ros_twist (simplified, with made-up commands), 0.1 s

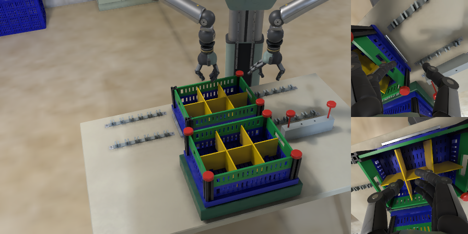R 467 -219 236, 0 1 -100, -17 99 1, 24, tips 0 -22 145, 23 20 147, 0 20 147, -23 19 147. L 421 93 209, 0 0 -100, 32 95 0, 58, tips 0 38 145, 23 -103 129, 0 -37 146, -23 -102 129. Base. Camera 2026 -184 1314, -75 -10 -65, -8 99 -6

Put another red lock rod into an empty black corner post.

right_twist: {linear: {x: 0.001, y: 0.003, z: 0.000}, angular: {x: 0.00, y: 0.00, z: 0.00}}
right_gripper: {position: 0.024}
right_thumb: {thumb_x: 0.000, thumb_y: 0.000, thumb_z: 0.000}
right_index: {index_x: 0.000, index_y: 0.000, index_z: 0.000}
right_middle: {middle_x: 0.000, middle_y: 0.000, middle_z: 0.000}
right_ring: {ring_x: 0.000, ring_y: 0.000, ring_z: 0.000}
left_twist: {linear: {x: 0.134, y: 0.243, z: 0.002}, angular: {x: -0.01, y: 0.00, z: -0.34}}
left_gripper: {position: 0.058}
left_thumb: {thumb_x: 0.000, thumb_y: 0.000, thumb_z: 0.000}
left_index: {index_x: 0.000, index_y: 0.000, index_z: 0.000}
left_middle: {middle_x: 0.000, middle_y: 0.000, middle_z: 0.000}
left_ring: {ring_x: 0.000, ring_y: 0.000, ring_z: 0.000}
cmd_vel: {linear: {x: 0.000, y: 0.000}, angular: {z: 0.00}}
